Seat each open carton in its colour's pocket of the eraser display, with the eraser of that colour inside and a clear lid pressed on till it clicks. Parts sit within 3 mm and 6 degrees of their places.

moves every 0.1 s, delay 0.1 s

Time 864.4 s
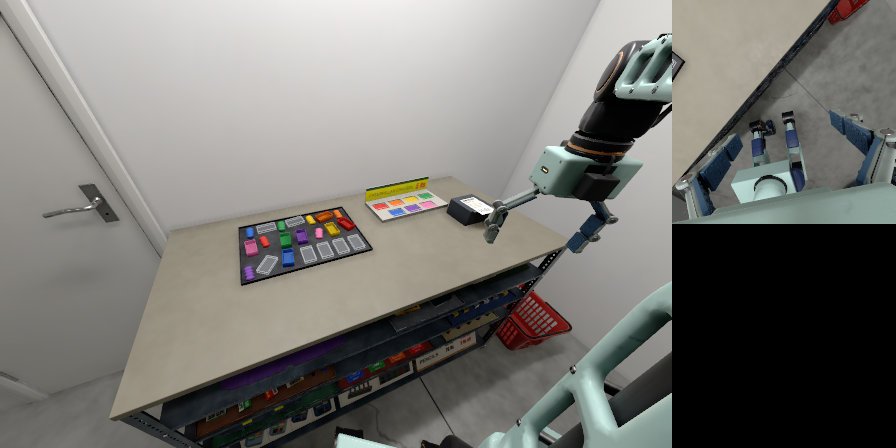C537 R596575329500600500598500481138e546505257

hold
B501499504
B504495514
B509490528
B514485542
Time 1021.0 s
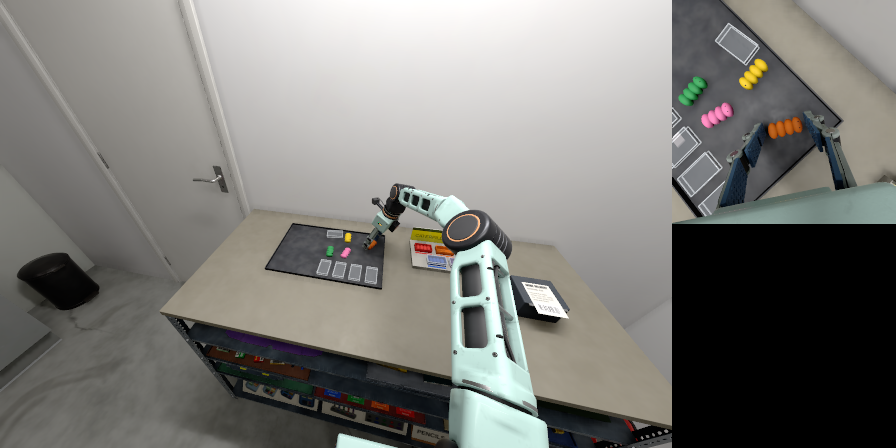C537 R539660428475594522566500575060e567571328

R500500500
hold
hold
hold
R500496500
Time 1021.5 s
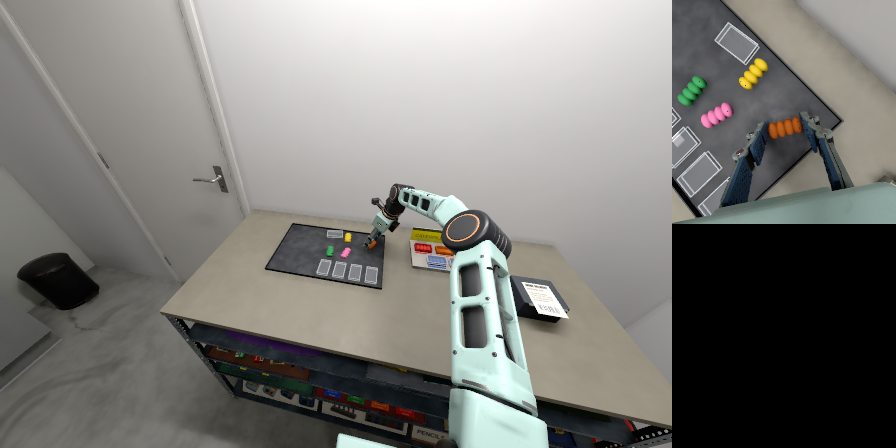C537 R539660428475594522566500575056e567571328

R500491500
R501485500
R504481499500501500500
R514478498500506501500
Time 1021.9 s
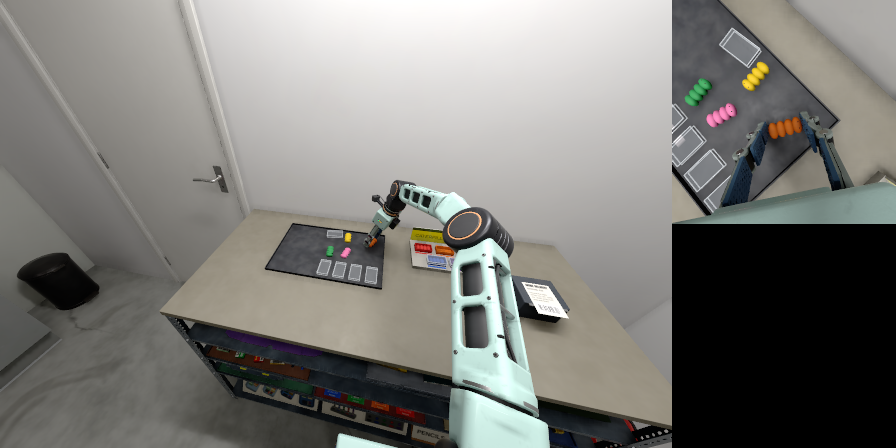C537 R540654428475594523567500574056e567567327

R526480495500511501500
R544484493500517500500
R557489490500522500500
R566494488500526500500
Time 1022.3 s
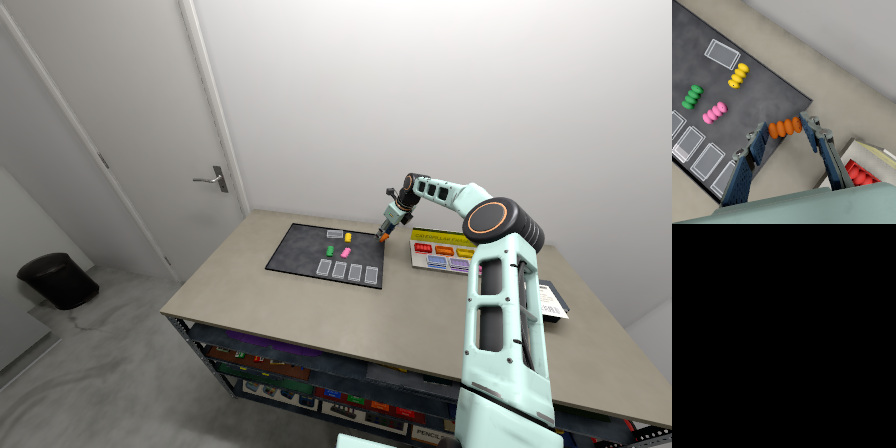C537 R557647425481594528583500556056e575558320

R571498487499529500500e521485481
R571500488499529500500e518491484
R572501488500529500500
R570501488500528500500
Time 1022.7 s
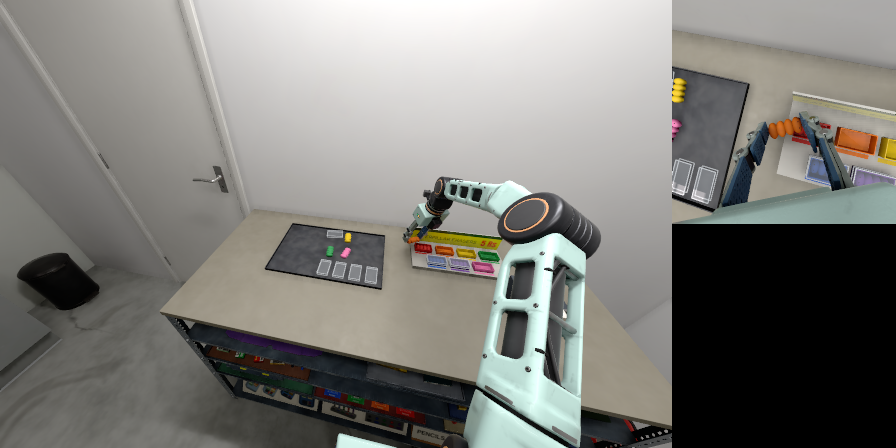C537 R588647420494594534599500515056e583553313

R563503489499525500500
R552505492500521499500
R537507493500515499500
R520507496500509499500
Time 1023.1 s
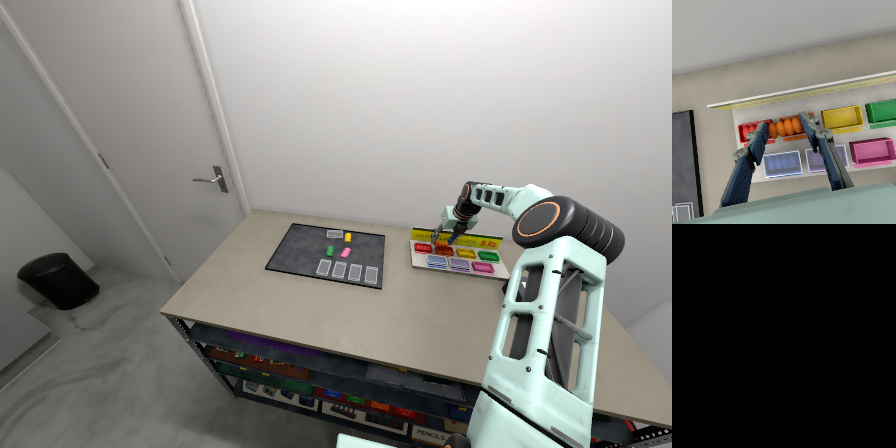C537 R610648416505594534599501484056e586554311

R510508498
R502506500500501500500
R500504500
hold
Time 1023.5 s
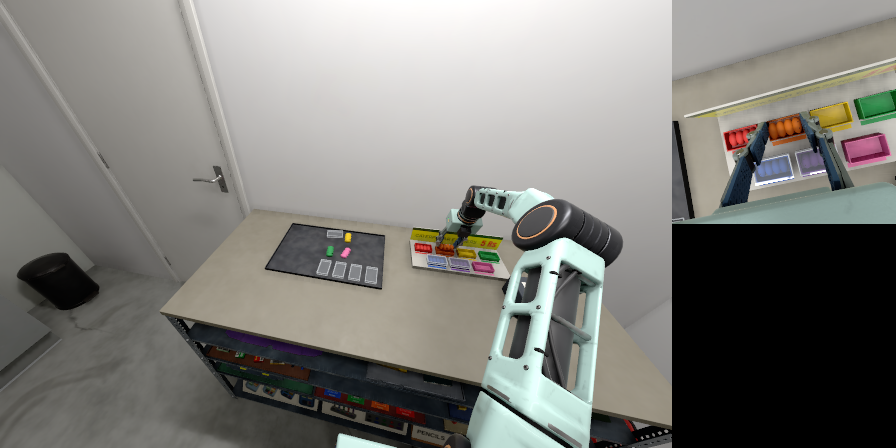C537 R613651415506594533598501480056e586555312

hold
R500500500
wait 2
R500502500
R499503501
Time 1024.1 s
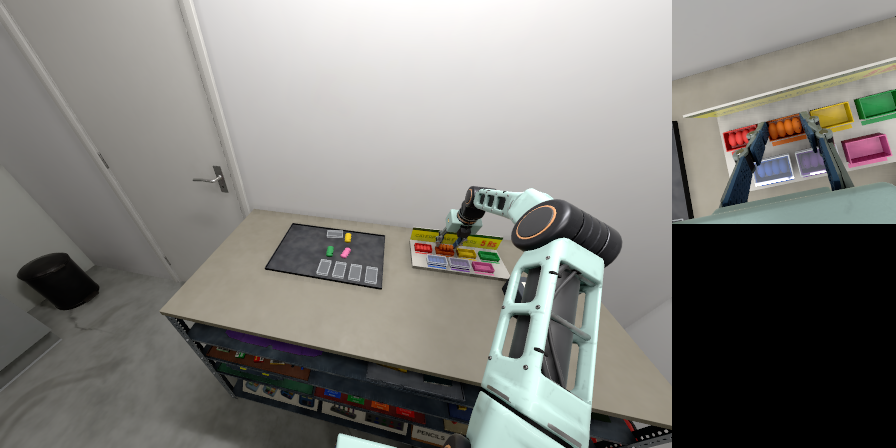C537 R613651415506594533598500481056e586556312

R499504501
R500503500
hold
R500501500500500500505
